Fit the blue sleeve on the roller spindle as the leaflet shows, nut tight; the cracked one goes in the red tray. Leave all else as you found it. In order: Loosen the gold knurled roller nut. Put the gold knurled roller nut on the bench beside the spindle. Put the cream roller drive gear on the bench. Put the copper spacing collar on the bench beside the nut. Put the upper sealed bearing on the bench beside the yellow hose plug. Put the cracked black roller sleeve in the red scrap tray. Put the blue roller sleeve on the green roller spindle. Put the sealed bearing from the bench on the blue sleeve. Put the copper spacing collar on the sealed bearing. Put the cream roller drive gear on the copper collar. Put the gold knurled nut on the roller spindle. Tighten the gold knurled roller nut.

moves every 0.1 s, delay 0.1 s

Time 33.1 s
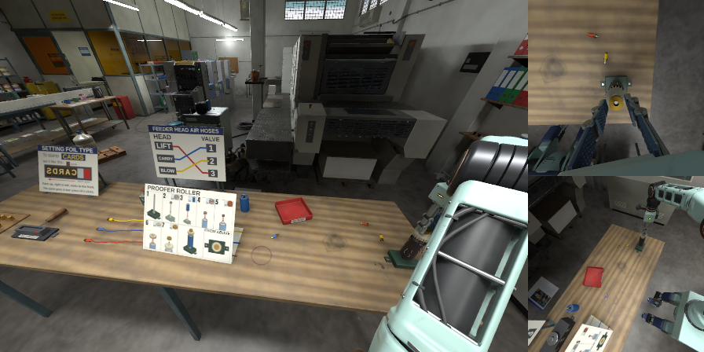C534 R648625353500600500600500502038e582533299

R500500500500550500500
R500500499499531500500
R500500500
hold
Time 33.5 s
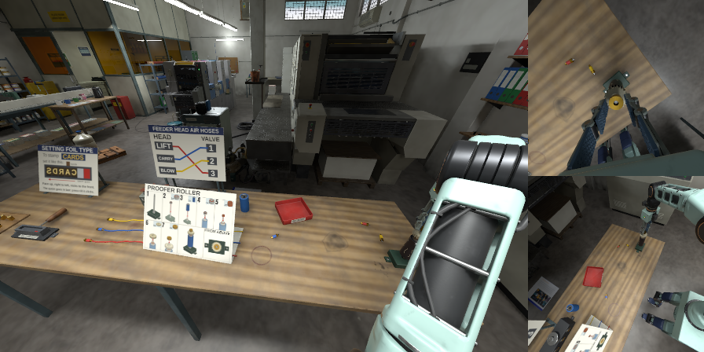C534 R648624353500600499584500446038e580533302

R501501500500500500462
hold
R500500500
hold
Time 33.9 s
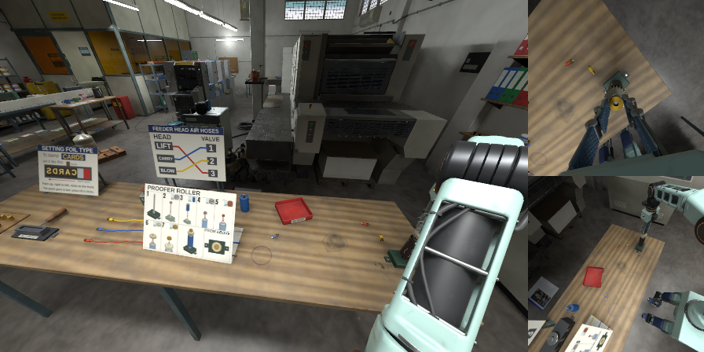C534 R648625353500600499584500446029e580534302

hold
hold
R500500500500496499500
R500500500500477499500
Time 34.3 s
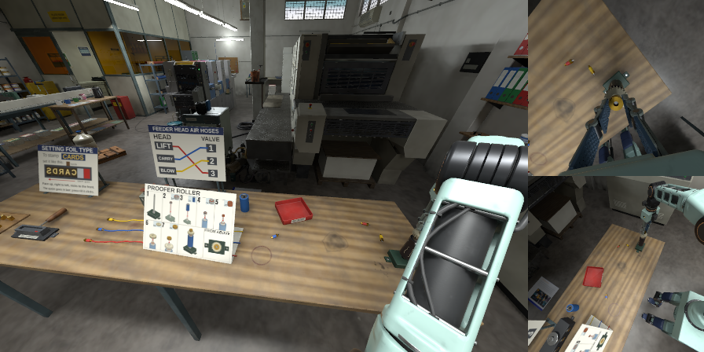C534 R648625353500600499584499447028e580534302

R500500500500457500500
R500500500500448500500
R500500500500446500500
R500500500500447500500
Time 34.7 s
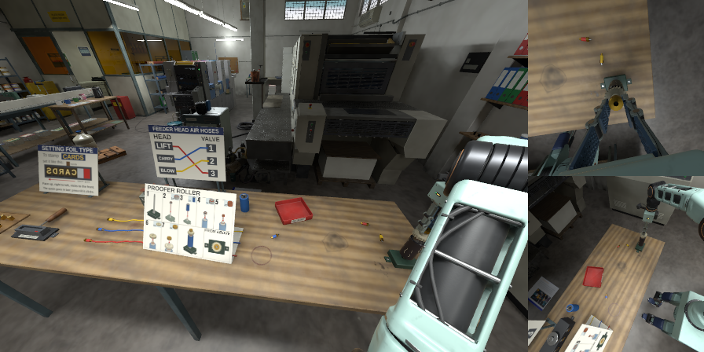C534 R648625353500600499600500508028e581533300

R500500500500447500500e509498488
R500500500500446500500
R500500500501446500500
R500500500500447500500
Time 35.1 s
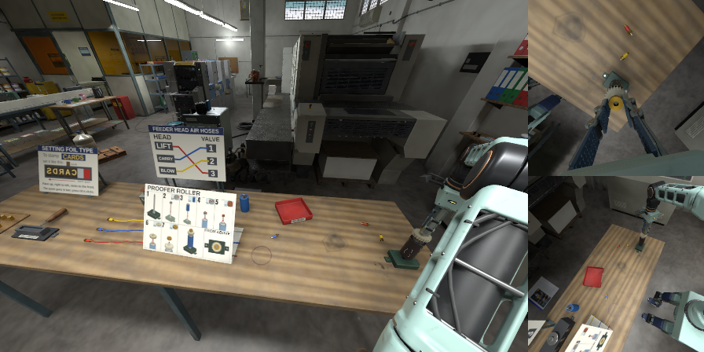C534 R648625353501600499563500578028e585533296

R500500500500446500500
R500499500500446501500
R500499500500447501500
R500499500500446500500
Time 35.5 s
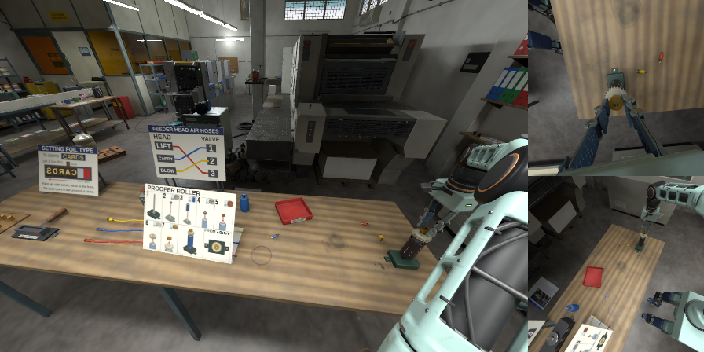C534 R648625353501600499486501599028e588533293

R500499500500447500500
R500499500500447500500e511503490
R499499500500447500500
R499499500500446500500
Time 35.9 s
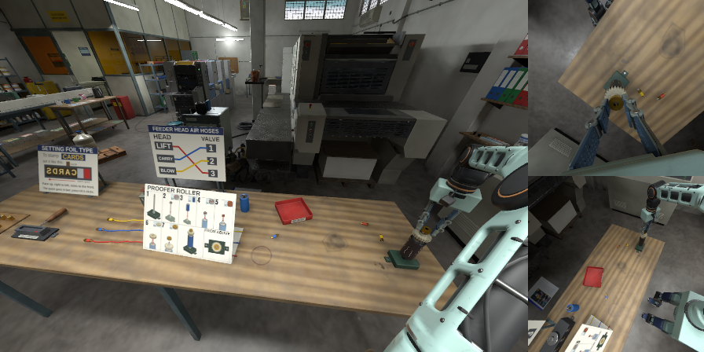C534 R648625353501600499419501558028e592534289

R499499500500446500500
R499499500500447501500
R499499500500446501500
R499499500500447500500
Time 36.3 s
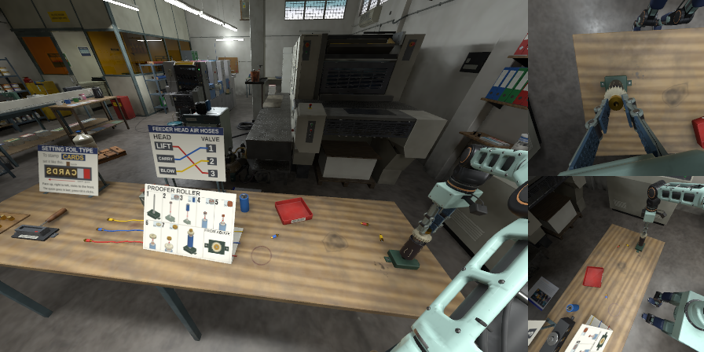C534 R648625353501600499402501480028e595535285

R499499500500447500500
R499499500500446501500e511508491
R499499500500447501500
R499499500500447500500
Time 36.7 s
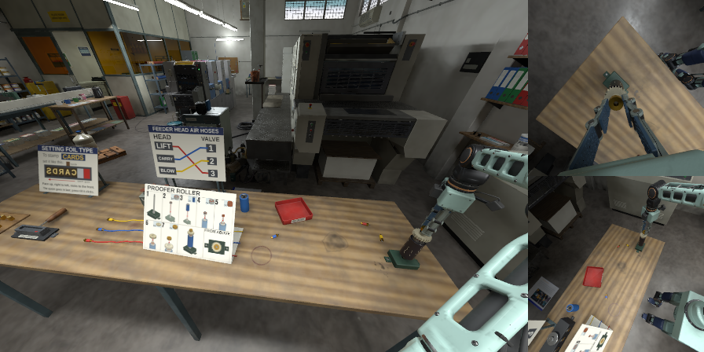C534 R648624353501600499447500415028e599537282

R499499500500447500500
R499499500500447501500
R499499500500450501500
R499499500500468500500
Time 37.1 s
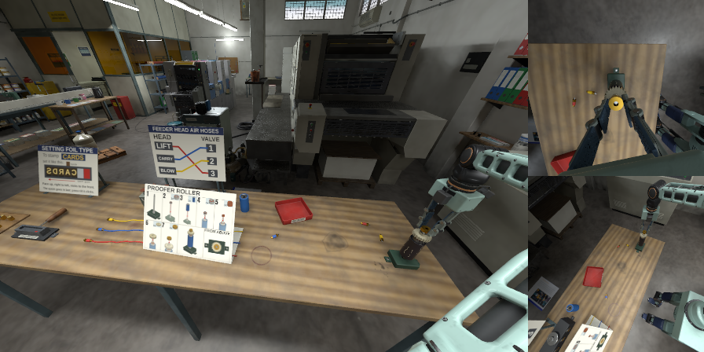C534 R648624353501600499524499403028e602540279

hold
hold
hold
R499499500500500500510
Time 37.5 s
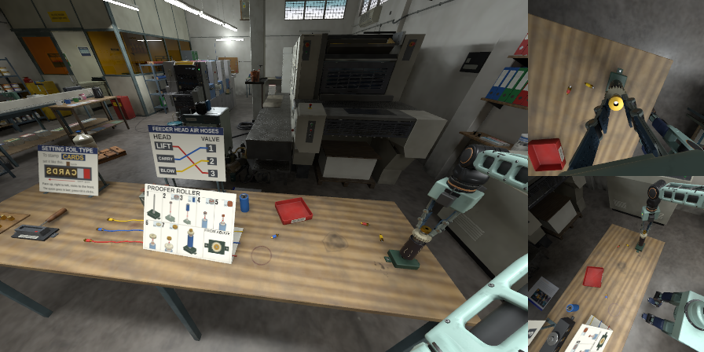C534 R648624353501600500542499409028e603541278

hold
hold
hold
R500501499500512500500
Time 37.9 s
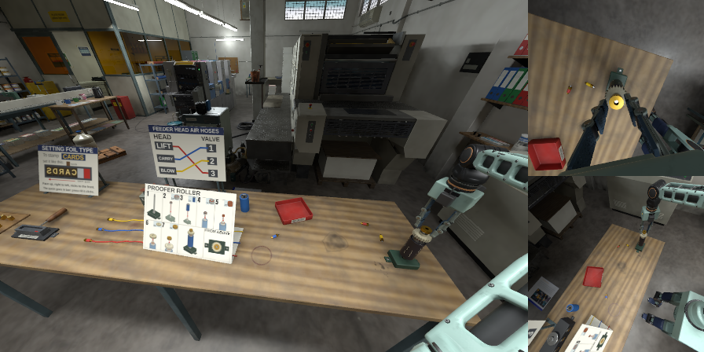C534 R648624353501600500542499409039e603541278

R500501499500534500500e497497502
R500500500500549500500
R500499501500553500500
R500499500500553500500
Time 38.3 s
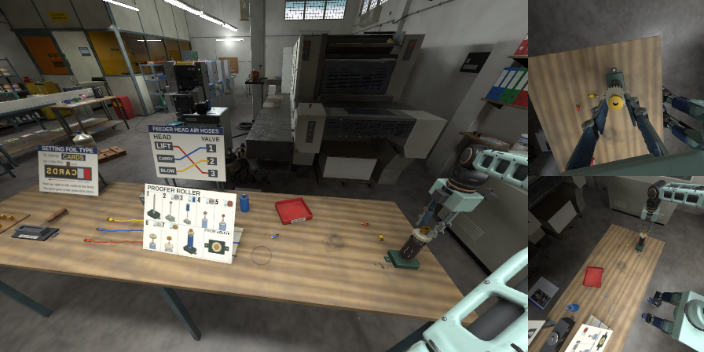C534 R648624353501600500489500401039e602539279

R500500500500553500500
R501500500500554500500e494496506
R500500500500554500500
R500500500500554500500
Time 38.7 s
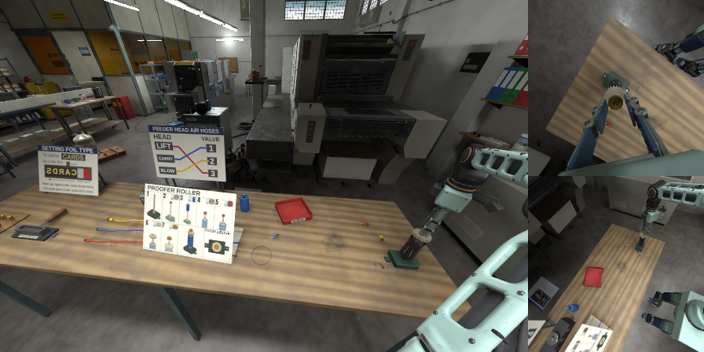C534 R648624353501600500420500440039e598537283

R500500500500553500500
R500500500500553500500
R500500500500554500500
R500500500500553500500
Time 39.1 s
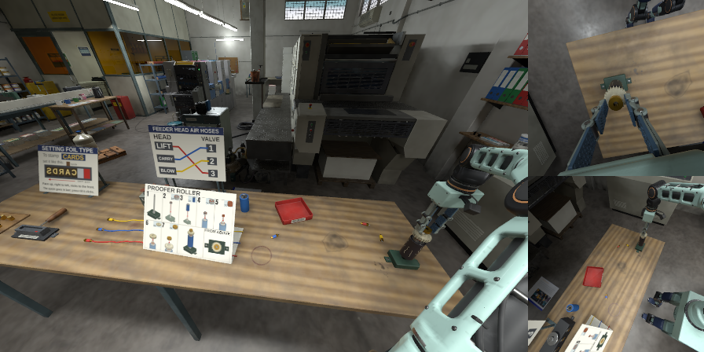C534 R648624353501600500401501517039e594534286

R500500500500553500500
R500500500500553500500e495499506
R500500500500553500500
R500500500500554500500
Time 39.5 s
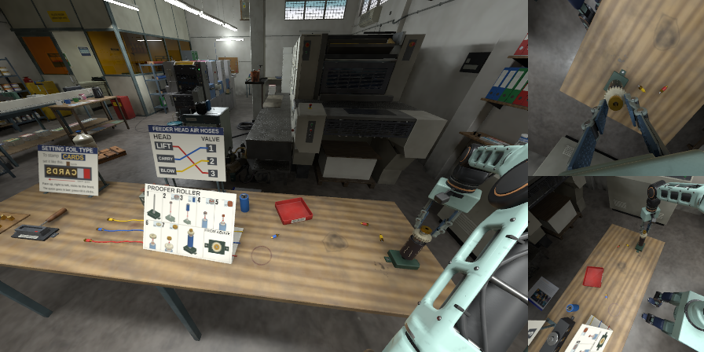C534 R648624353501600499444501583039e591533289

R500500500500554500500
R500500500500553500500
R501500500500553500500
R500499500500553500500
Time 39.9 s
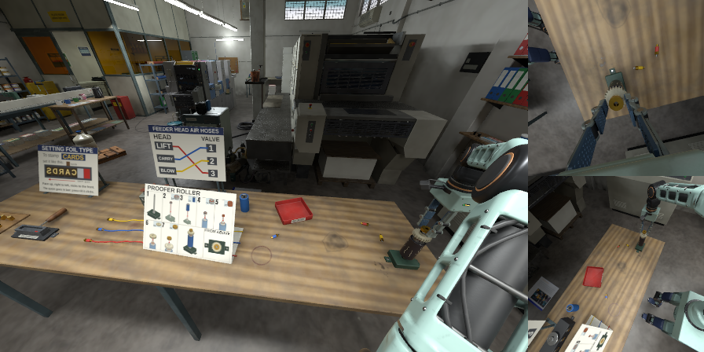C534 R648624353500600499523501597039e587533293

R500500500500554500500
R500500500500553500500e494499506
R500501500500554500500
R500501500500553500500
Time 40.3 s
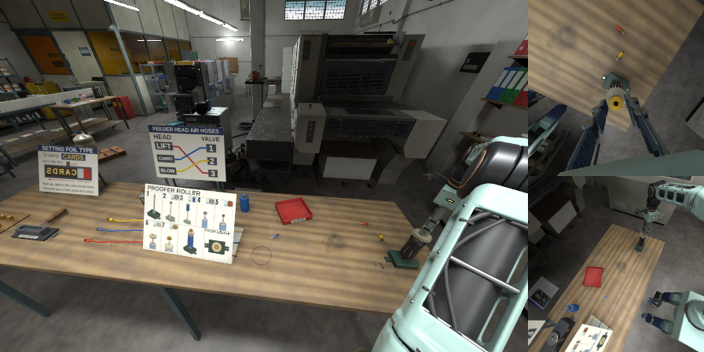C534 R648624353500600499586500550039e584533297

R500500500500553500500
R500499500500553500500
R500500500500553500500
R500500500500541500500
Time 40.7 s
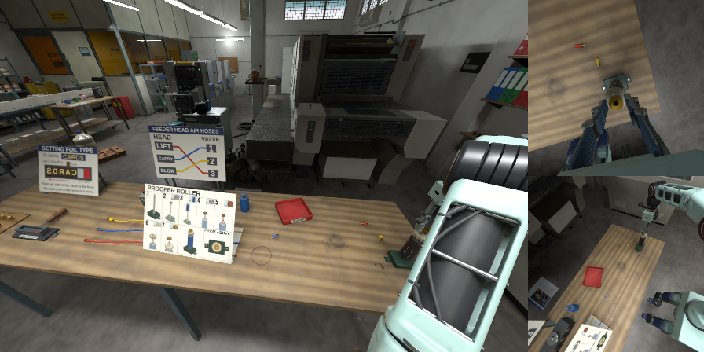C534 R648624353500600500596500471039e581533301

R500500500500520500500
hold
hold
R500500500499499500462
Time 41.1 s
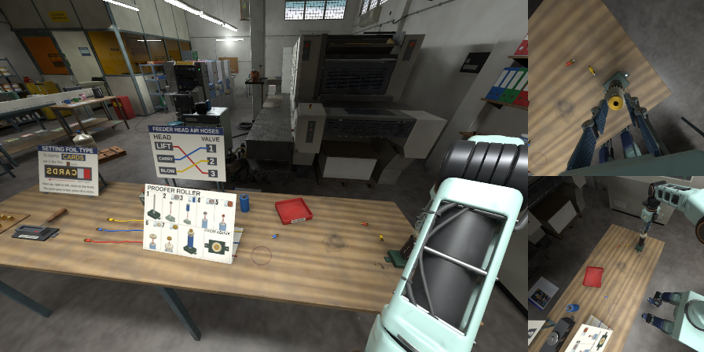C534 R648624353500600500584500446039e579533302

hold
R500500500500500500500
hold
hold
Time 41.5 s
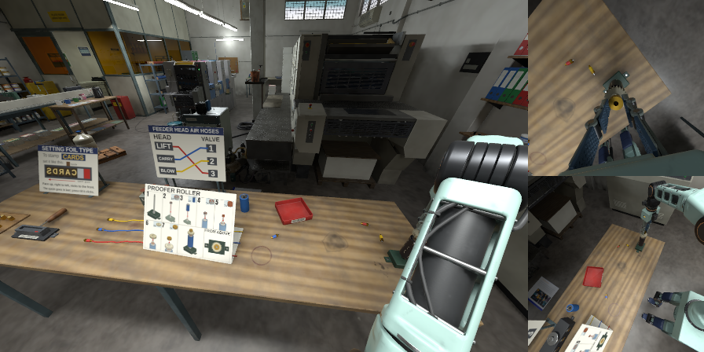C534 R648624353500600499584499446029e579533303

hold
R500500500500488500500
R500500500500466500500e506499492
R500500500500451500500
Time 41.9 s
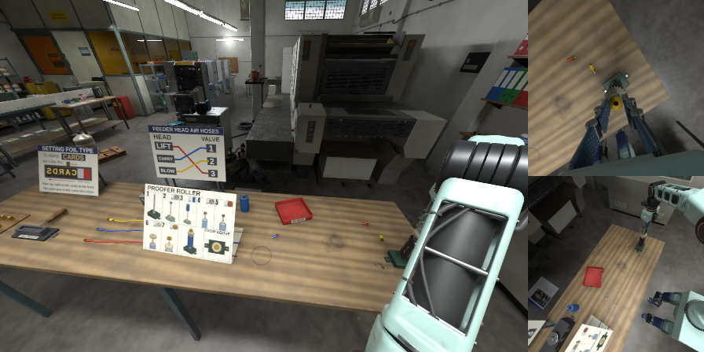C534 R648624353500600499591499459029e579533302

R500500500500448500500
R500500500500447500500
R500500500500447500500
R500500500500447500500
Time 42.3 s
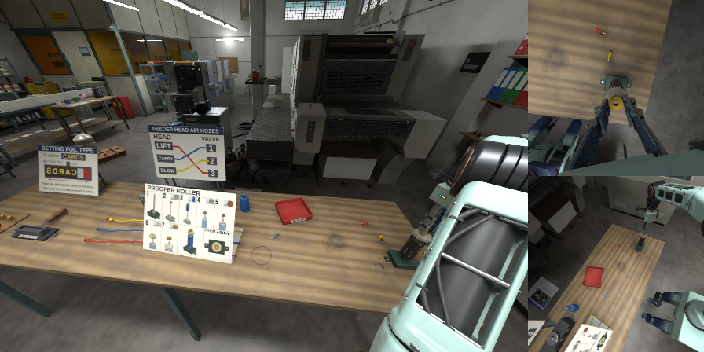C534 R648624353501600499593500537029e583533299

R500500500500447500500
R500499500500447500500e510499489
R499499500500447500500
R499499500500447501500
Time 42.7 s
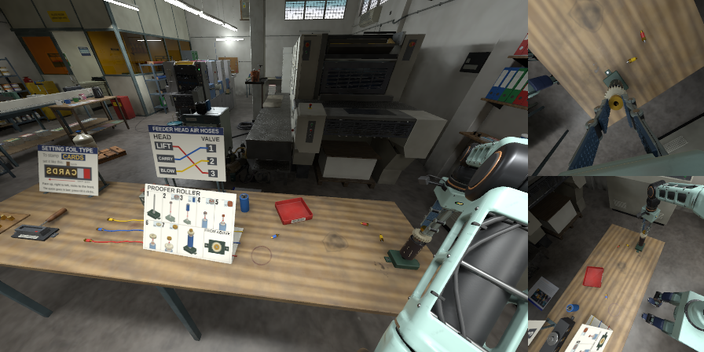C534 R648624353501600499537501593029e586533295

R499499500500447501500
R499499500500447500500
R499499500500447500500
R499499500500447501500
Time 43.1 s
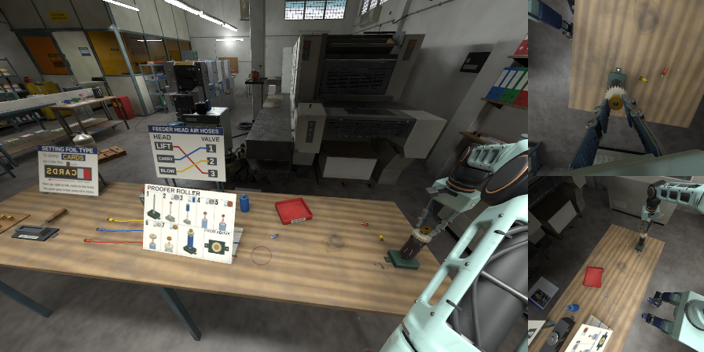C534 R648624353501600499459501591029e589533291

R499499500500446501500
R499499500500447500500e510504490
R499498500500447500500
R499498500500447501500
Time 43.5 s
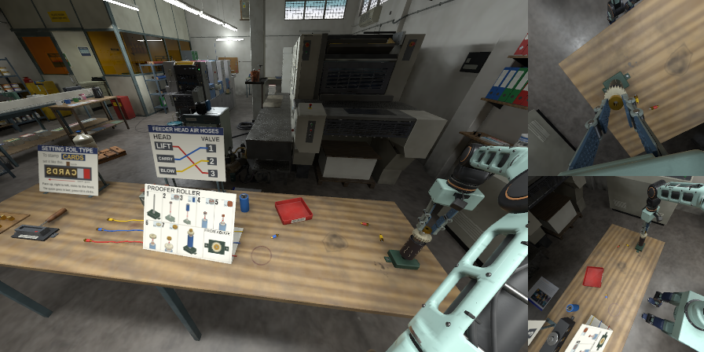C534 R648624353501600499405501533029e593534287

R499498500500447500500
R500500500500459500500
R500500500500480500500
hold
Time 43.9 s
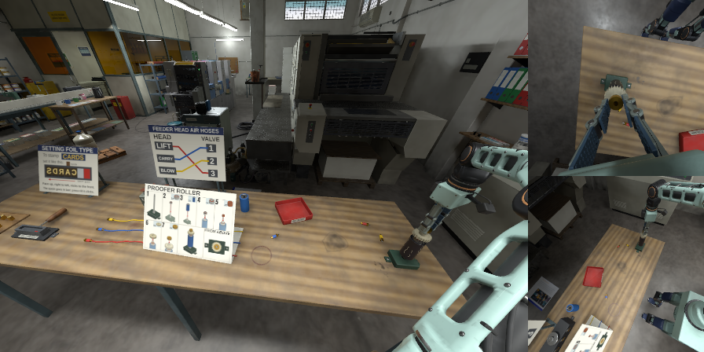C534 R648623353501600499406501467029e596535285

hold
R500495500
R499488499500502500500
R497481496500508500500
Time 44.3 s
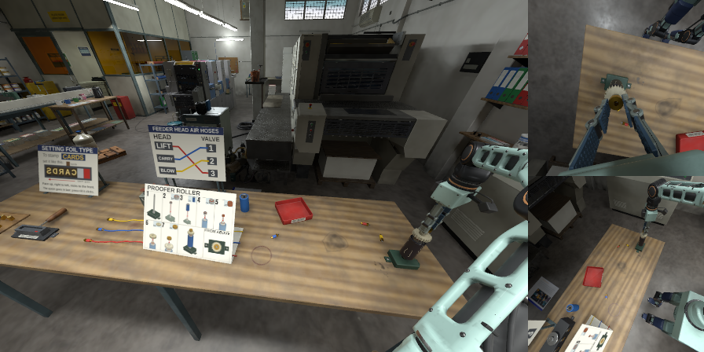C534 R648622353501600499406501466029e596535284

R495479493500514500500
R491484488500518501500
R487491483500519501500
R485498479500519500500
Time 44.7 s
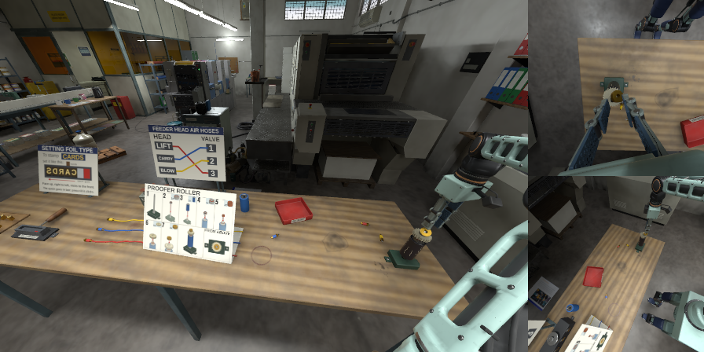C534 R645615349501600500401500488029e592530282

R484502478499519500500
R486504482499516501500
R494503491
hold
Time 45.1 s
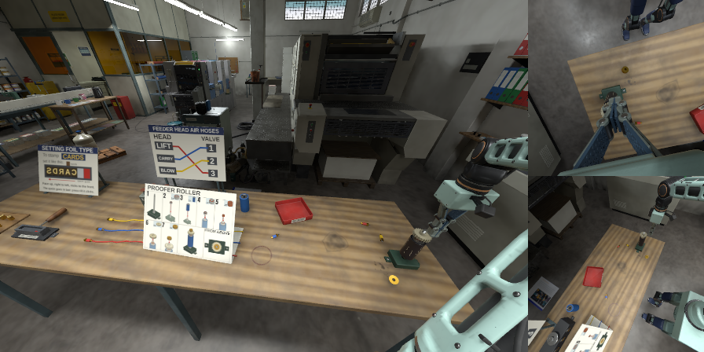C534 R639615341501600499401501513000e585522276

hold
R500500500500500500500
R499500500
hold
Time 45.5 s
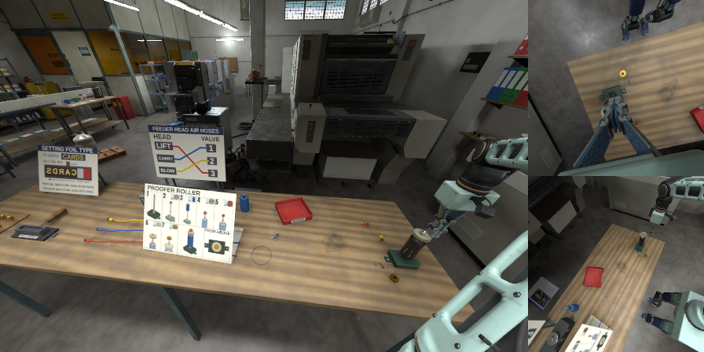C534 R639615341500600499401501513000e585522276

R501500500500501500510
R502500502502503499508
R503501504503506498521
R504501505505511498500
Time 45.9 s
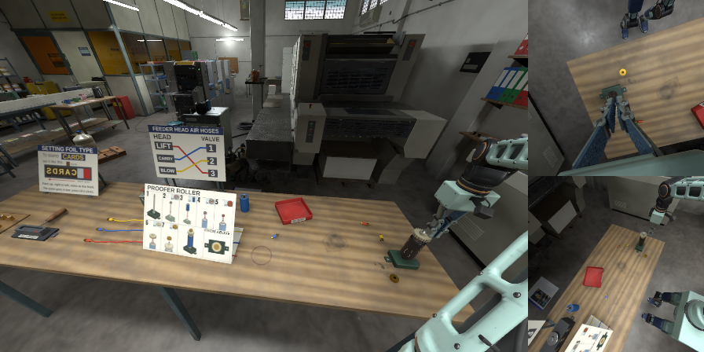C534 R639616341501600501401501516007e584521276

R505501507507514497526
R506501508507515497500
R506502508507515497516
R506503509507516496500
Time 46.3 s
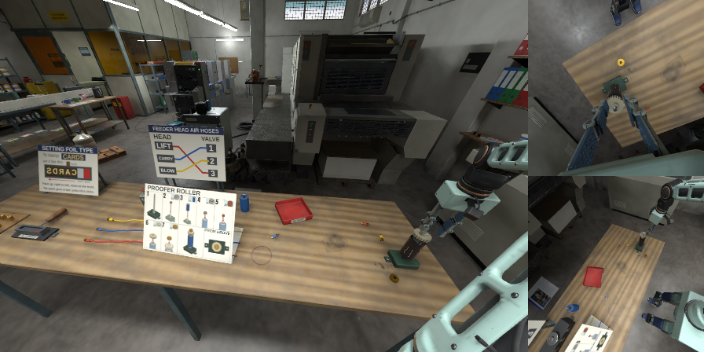C534 R642616345507599510407503536037e582520275

R506503508507516496520
R506503508507515496500
R507506508507515496515
R506508509508515496500
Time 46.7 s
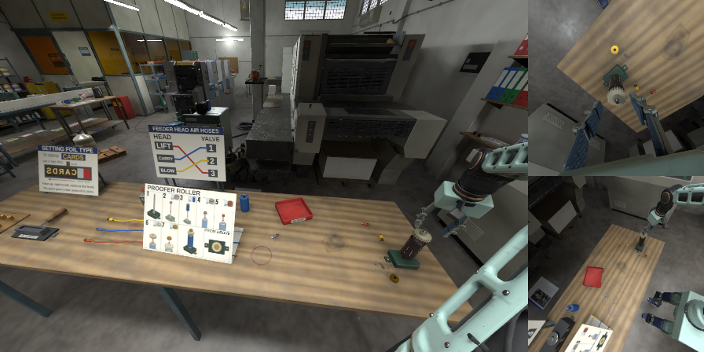C534 R645618348516597518418503558063e579518275

R506510509507514497505
R505511507506511498500
R504510505504508498500
R502505502
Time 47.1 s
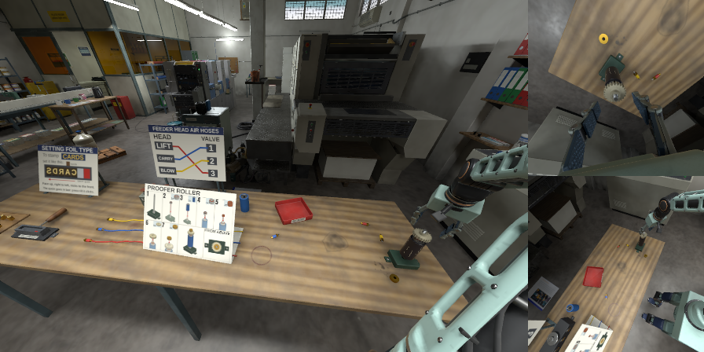C534 R647622352524594523431500572072e577517276

hold
hold
R501509500
R501517501
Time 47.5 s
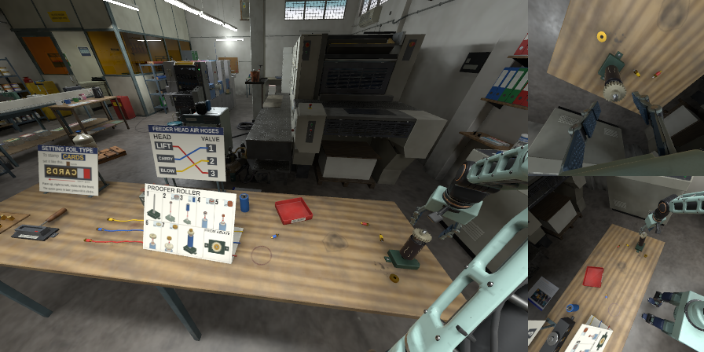C534 R647623352525594524432500574072e577517277

R500519501
R500516500
R500509500
hold
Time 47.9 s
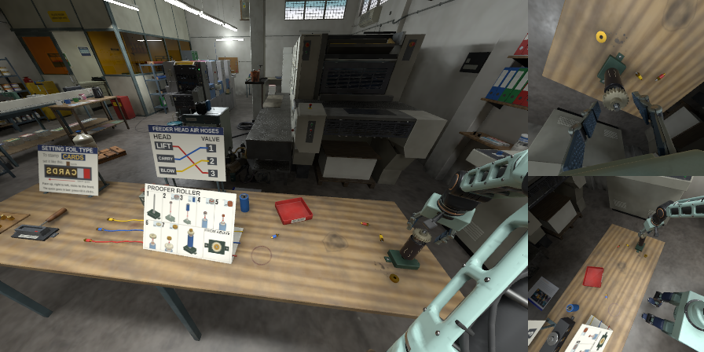C534 R647631352525594523432500574072e580520279

hold
R500500500500500500460
R500500500500500500460
R500500500500500500460
R500500500500500500460
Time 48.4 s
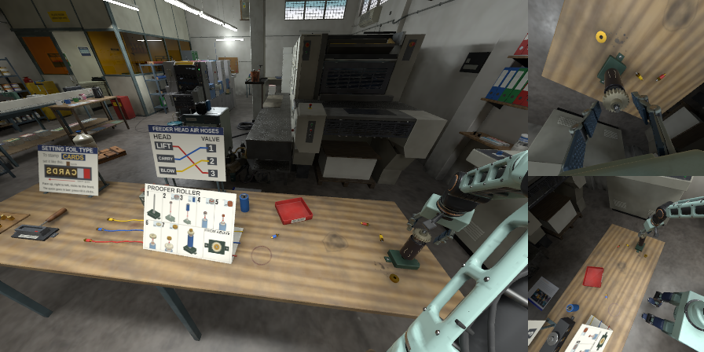C534 R647631352525594523432500574065e580520280

R500500500500500500460
R500500500500500500490
R500500500500500500490
R500500500500500500490
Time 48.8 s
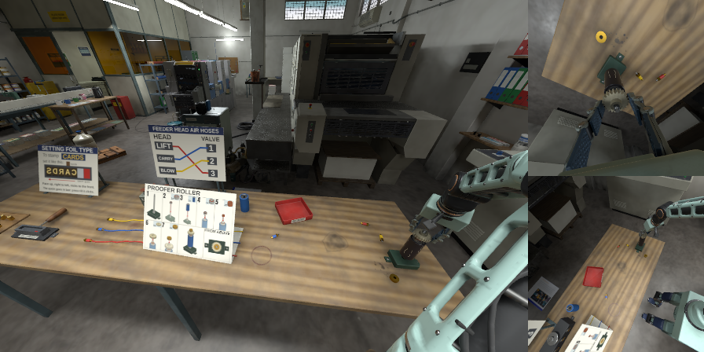C534 R647631352525594523432500574054e580520280

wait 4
R500493500
R500484500
R500476500
R501471498
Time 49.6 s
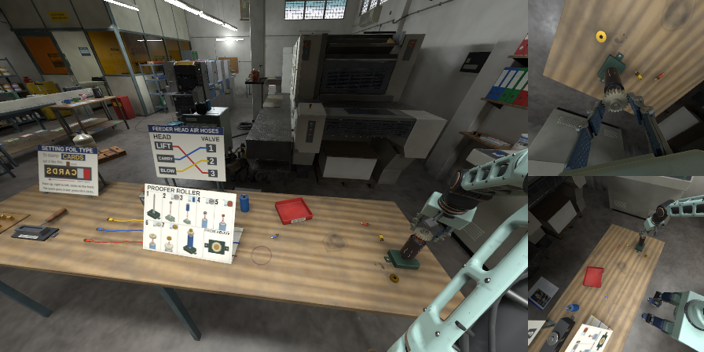C534 R647628352525594523432500574054e579519279

R503470487
R505473473
R507489459
R509508452e498493475
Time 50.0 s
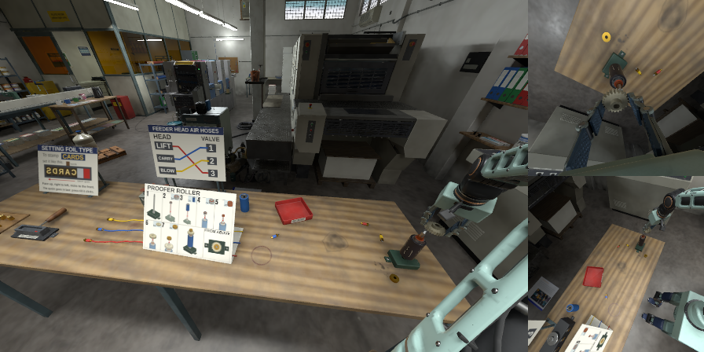C534 R648615346526594523432500574054e574514273

R509527457
R507540467
R504550482
R502554493
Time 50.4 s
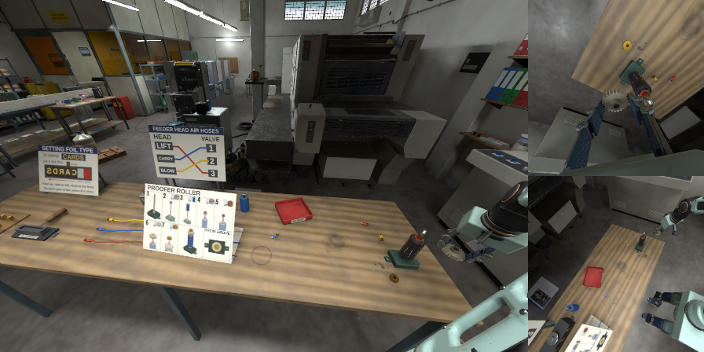C534 R652625328525594524432499573054e576513265

R500556498
R499555499
R500555499500501499500
R500554500
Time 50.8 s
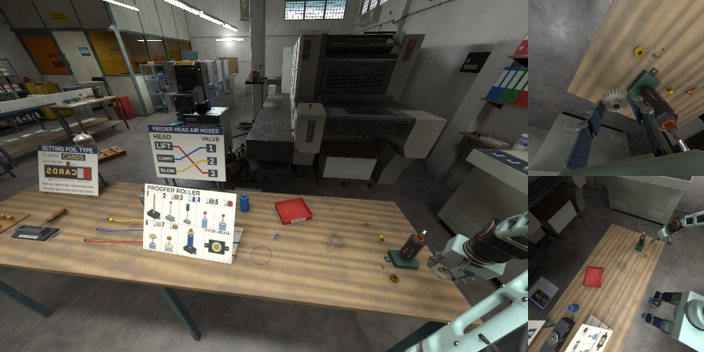C534 R652650326525594524432499573054e587521270

R499547500
R500537500
R500523500
R500512500
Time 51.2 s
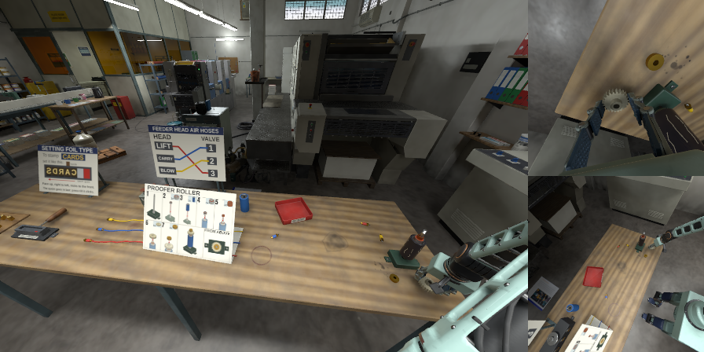C534 R652671326525594524433500574054e596532278

R499505500
hold
hold
hold
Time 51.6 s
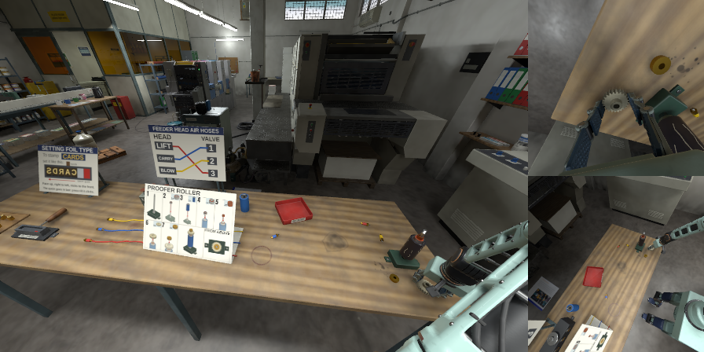C534 R652674326526594524433500574054e598534279

R500501500500500500515
hold
hold
hold
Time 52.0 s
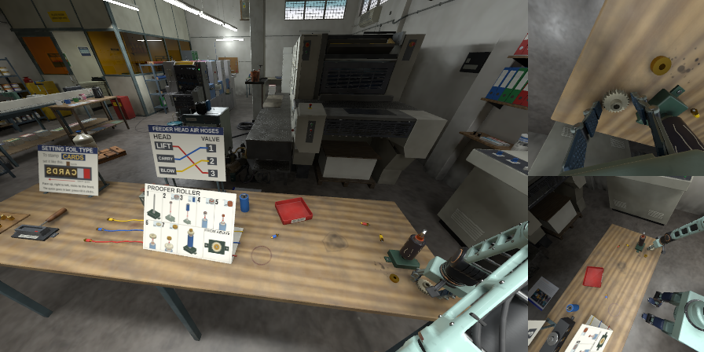C534 R652674326525594524433500574069e598534279

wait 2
R500492500
R500482500
R500467500
R500456500
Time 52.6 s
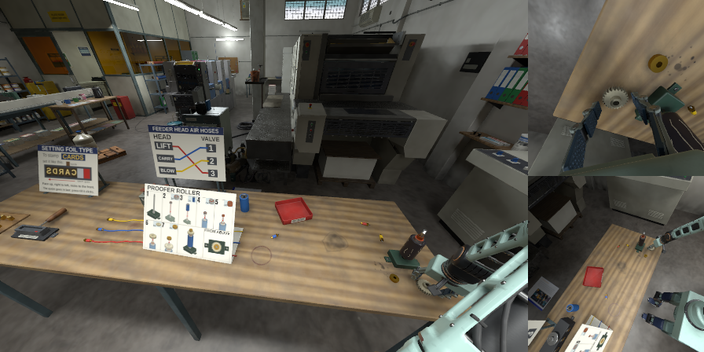C534 R652670326526594524433500574069e596532278

R500449500
R500448500
R501447501
R500447501
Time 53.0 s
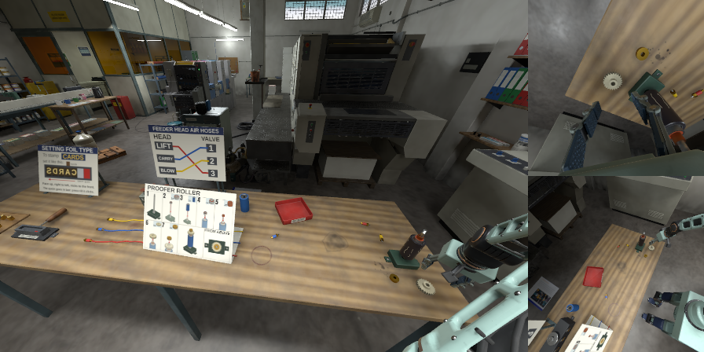C534 R652649326526594524433500574069e586521271

R500447503e479484484
R499448507500500501489
R497455518
R495463532500499500474
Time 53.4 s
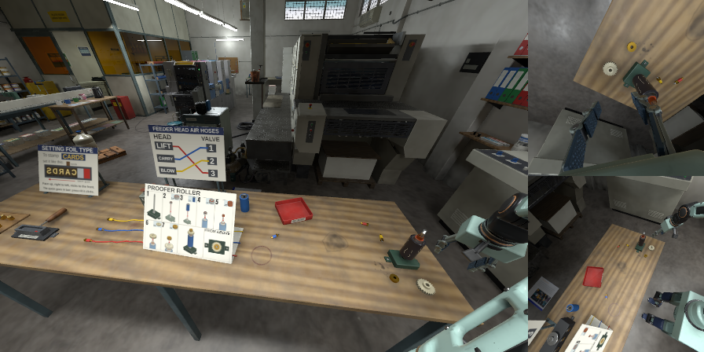C534 R652626327526594523433500574069e576513265

R492478543
R491493547500500500486
R492515541
R495532530500500500500
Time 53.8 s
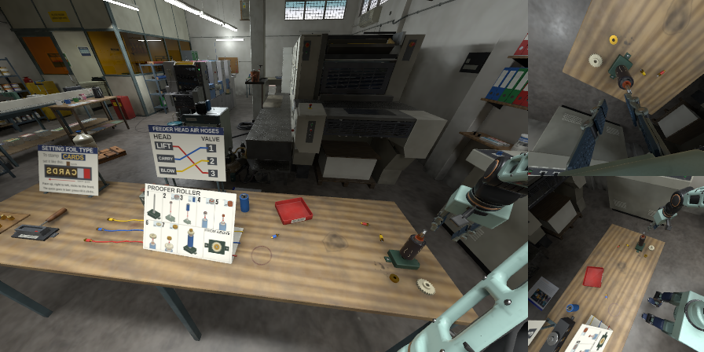C534 R649615344525594523433500574037e574514271

R498538515
R499535504
R499526499
R500517499
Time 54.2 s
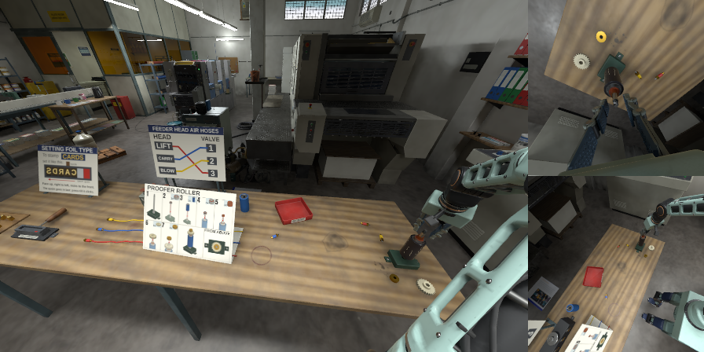C534 R647630352525594523433500574035e580519279

R500508500
hold
hold
R500500500500500500465
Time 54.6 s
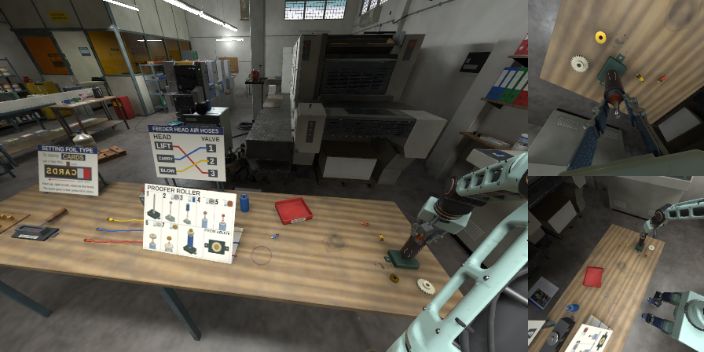C534 R647634352525594523432500574035e581521280

hold
hold
hold
hold
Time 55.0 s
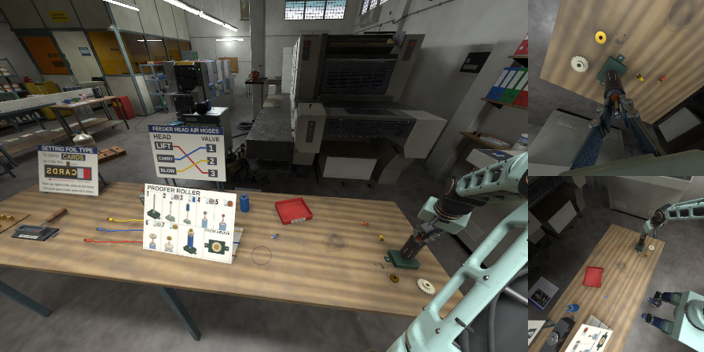C534 R647634352525594523432500574018e581521280

hold
hold
hold
R500490500
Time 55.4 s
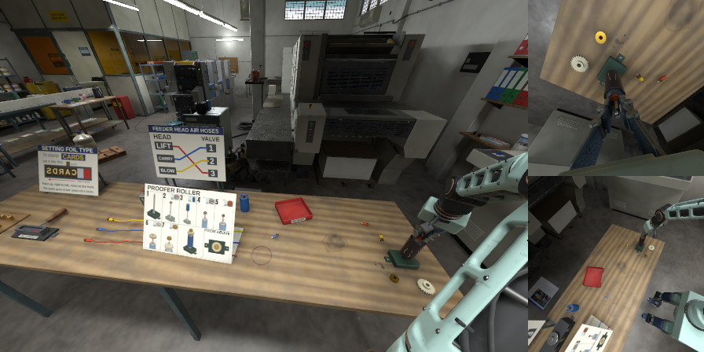C534 R647634352525594523432500574018e581521280

R500479500
R500469500
R498465500
R489466498
